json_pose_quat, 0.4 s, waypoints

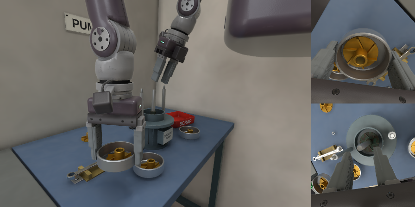R 367 0 236, 33 12 -94, -21 -96 -20, 36. L 298 247 93, -1 0 -100, 88 47 -1, 82. Base. Camera 56 447 276, 58 -79 -23, -80 -60 3
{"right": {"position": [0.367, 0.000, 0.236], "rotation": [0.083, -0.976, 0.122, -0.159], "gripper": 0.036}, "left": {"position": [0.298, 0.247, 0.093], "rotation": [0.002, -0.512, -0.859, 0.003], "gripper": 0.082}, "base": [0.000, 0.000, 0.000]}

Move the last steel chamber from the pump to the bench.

{"right": {"position": [0.368, 0.005, 0.241], "rotation": [0.079, -0.984, 0.139, -0.082]}, "left": {"position": [0.295, 0.254, 0.032], "rotation": [0.002, -0.502, -0.865, 0.005], "gripper": 0.069}}
